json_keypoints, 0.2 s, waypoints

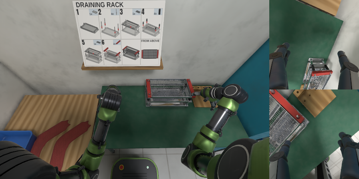R 483 -432 1043, 17 -13 -98, -64 -77 -1, 126, tips 0 -75 145, 12 74 147, -12 74 147. L 487 121 1064, 26 4 -96, 95 16 26, 126, tips 0 75 145, 12 -74 147, -12 -74 147. Base. Head 0 55. Camera 105 -1 1716, 57 0 -82, 0 -100 0
{"right": {"points": [461.7, -415.8, 1159.6, 529.3, -375.5, 1043.3, 436.0, -487.9, 1041.8], "thumb": [0.0, -75.0, 145.4], "index": [11.5, 74.1, 146.6], "middle": [-11.5, 73.8, 146.6]}, "left": {"points": [456.1, 115.3, 1179.5, 556.8, 132.6, 1083.0, 418.0, 108.7, 1044.4], "thumb": [0.0, 75.2, 145.4], "index": [11.5, -73.6, 146.9], "middle": [-11.5, -73.9, 146.8]}, "base": [0.0, 0.0, 0.000], "head": [-0.001, 0.959]}

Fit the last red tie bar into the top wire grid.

{"right": {"points": [451.4, -427.9, 1164.8, 520.8, -390.8, 1048.4, 422.1, -498.5, 1046.9], "thumb": [0.0, -74.9, 145.3], "index": [11.5, 73.8, 146.2], "middle": [-11.5, 74.0, 146.4]}, "left": {"points": [456.0, 115.3, 1179.5, 556.8, 132.6, 1083.1, 417.9, 108.7, 1044.4], "thumb": [0.0, 74.6, 145.9], "index": [11.5, -73.5, 147.0], "middle": [-11.5, -73.8, 146.9]}, "base": [-0.1, -0.1, 0.000]}
